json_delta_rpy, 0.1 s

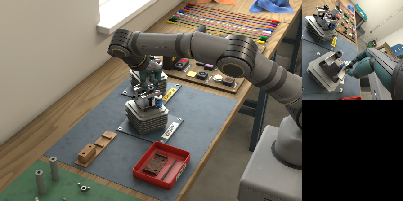R 520 25 155, 0 0 -100, -47 -88 0, 5, tips 13 27 104, 13 52 105, 6 37 53. Base. Camera 9 1082 887, 36 -75 -55, -90 -44 2

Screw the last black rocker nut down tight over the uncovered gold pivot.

{"arm": {"position": {"x": 0.5, "y": 0.1, "z": -0.2}, "rotation": {"roll": 0.5, "pitch": -0.2, "yaw": 11.3}, "grip": 0.08}}
